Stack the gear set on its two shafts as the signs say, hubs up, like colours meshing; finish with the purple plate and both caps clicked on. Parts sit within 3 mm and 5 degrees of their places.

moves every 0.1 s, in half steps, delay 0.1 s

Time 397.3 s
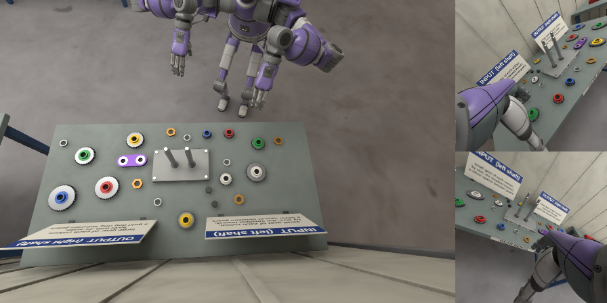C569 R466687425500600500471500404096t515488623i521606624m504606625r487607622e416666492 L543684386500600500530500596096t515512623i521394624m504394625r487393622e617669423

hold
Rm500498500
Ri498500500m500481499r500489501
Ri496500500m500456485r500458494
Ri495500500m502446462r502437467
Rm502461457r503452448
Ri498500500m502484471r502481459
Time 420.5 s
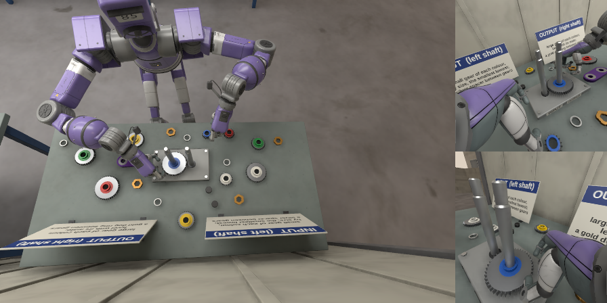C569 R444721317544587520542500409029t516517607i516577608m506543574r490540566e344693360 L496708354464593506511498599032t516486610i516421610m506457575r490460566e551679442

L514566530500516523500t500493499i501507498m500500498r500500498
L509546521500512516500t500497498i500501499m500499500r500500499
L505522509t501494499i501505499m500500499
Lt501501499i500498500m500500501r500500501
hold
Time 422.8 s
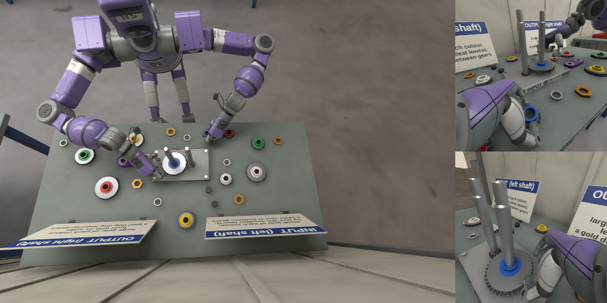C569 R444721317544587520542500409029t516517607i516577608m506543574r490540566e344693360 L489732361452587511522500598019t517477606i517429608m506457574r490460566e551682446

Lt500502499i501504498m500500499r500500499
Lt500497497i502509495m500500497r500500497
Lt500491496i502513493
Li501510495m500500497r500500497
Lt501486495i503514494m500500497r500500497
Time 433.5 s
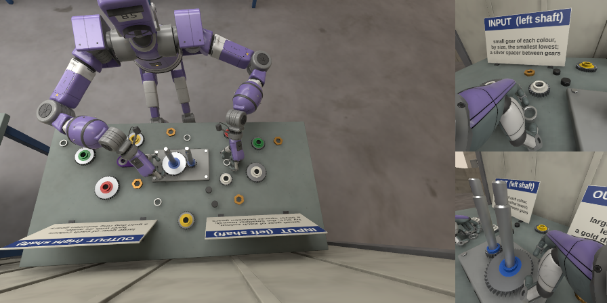C569 R444721317544587520542500409029t516517607i516577608m506543574r490540566e345693360 L512736326459587474447501585025t516481606i517426607m506457574r490460566e548691430

Lt501489500i501512500
Li501505500
Lt499504500i500501499
Lt499500498i501505497m500500498r500499498
Lt499495497i501509495m500500497r500500497
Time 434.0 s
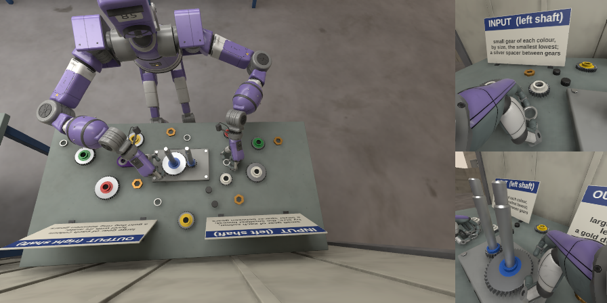C569 R444721317544587520542500409029t516517607i516577608m506543574r490540566e344693360 L512736326459587473447501585016t518477606i517433607m506457573r490460565e548691430

Li501508497m500500497r500500497
Lt500490498i502510497m500500497r500500497
Li502511496m500500497r500500497
Lm500500497r500500497
Lm500500497r500500497
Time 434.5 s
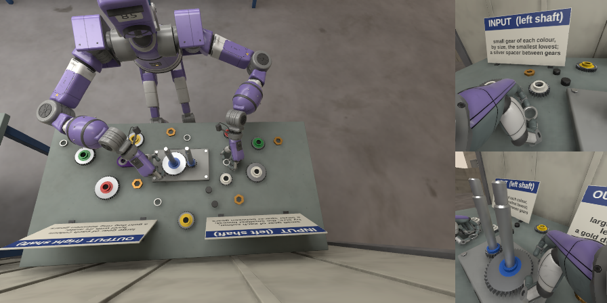C569 R444721317544587520542500409029t516517607i516577608m506543574r490540566e345693360 L512736326459587473447501585015t518475607i518433608m506456568r490460560e548691430

hold
L500494500m500500497r500499498
L500480500
L499460498t499493497i502510497m500499498r500499498
R500500500 L496446498500502500500t499496498i501507498m500499498r500499498
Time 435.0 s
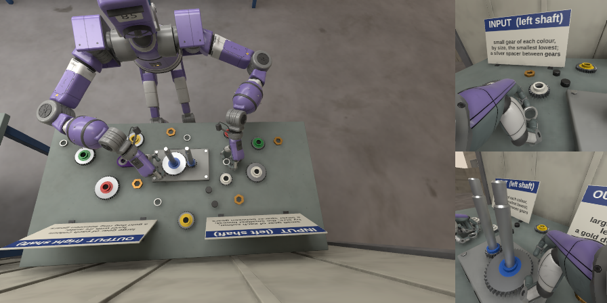C569 R444721317544587520542500409029t516517607i516577608m506543574r490540566e344693360 L512732326459587473446501584015t518475607i518433608m507456564r490459557e548690430

L489436499500508500500t498497498i500506498r500499499e503476495
L479424496500514500500m500499499r500499499
L471414495500522500500
L459410494500528500500
L454404493500532500500
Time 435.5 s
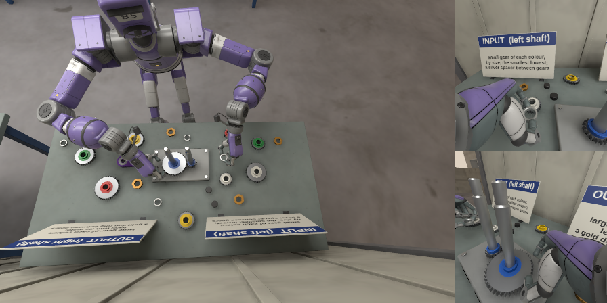C569 R444721317544587520542500409029t516517607i516577608m506543574r490540566e345693360 L506713325456587479459501591016t517475607i517433608m506455563r490457555e548685426

L448398493500534500500t500497498
L448398493500534500500t500496498i501507497
L447400491500536500500t500495497i501508496e481468444
L447410491501534502500t500494497i502509496
L444422491501534502500t500492496i502510495
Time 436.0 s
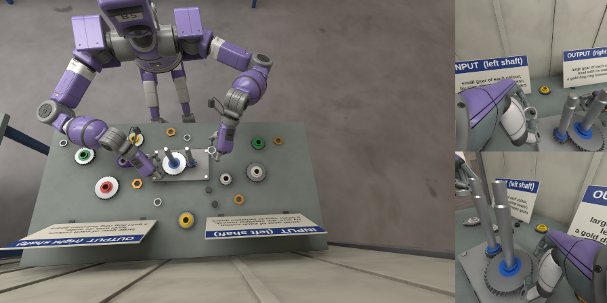C569 R444721317544587520542500409029t516517607i516577608m506543574r490540566e345693360 L494690324452587493486501599016t517475607i517433608m506455563r490457555e545680416

L445446492500530500500i502511495
L448466493500524500500
L457484494500516500500
L471494495500510500500
L483498498
